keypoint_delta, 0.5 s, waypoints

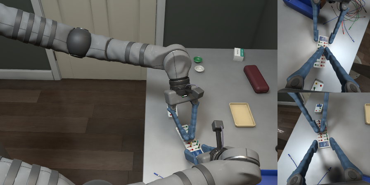R 177 758 495, -20 74 64, 95 0 30, 44. L 153 740 548, 18 83 -53, -95 0 -32, 1. Camera 779, -1 70 71, 100 1 0

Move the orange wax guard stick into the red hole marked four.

R499505501509502501491502495 L499500500493500497508500502
